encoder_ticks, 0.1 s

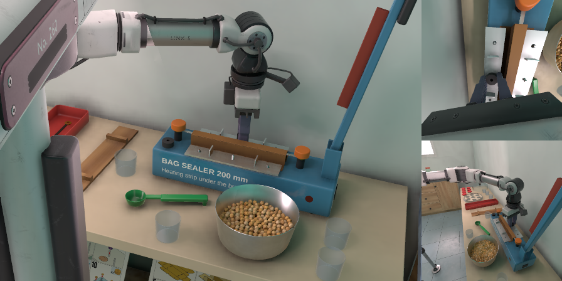R joints -1 90 92 76 -87 -86 13, 741 -372 95, 5 -2 -100, -100 -3 -5, 23. Torso joints 612. Base. Camera -300 -310 710, 85 0 -52, 4 -100 7
2038,3068,3092,2909,1054,1067,2199,23,612,0,0,2048

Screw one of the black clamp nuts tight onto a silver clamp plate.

2036,3071,3100,2917,1061,1074,2506,11,613,0,0,2048
